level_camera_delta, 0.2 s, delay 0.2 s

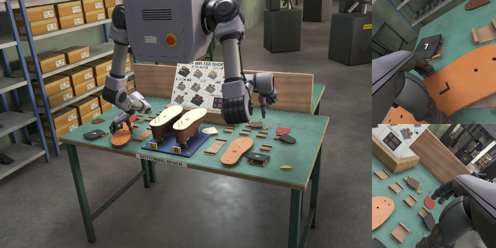R 321 617 1520, 7 99 14, 28 -16 95, 83, tips 15 -2 125, 25 96 126, 5 96 125, -11 40 66, -27 38 59. L -421 821 1828, -1 100 0, 100 1 -3, 86, tips 15 4 125, 25 -94 126, 5 -98 125, -11 -40 61, -27 -38 55. Base. Camera 837, -3 40 92, 100 7 0

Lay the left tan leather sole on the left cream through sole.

R500500500500500500499t500500500i500500500m500500500r500500500l500500500 L500475500500500500485t500487502i499508501m500508500r500499496l500499497
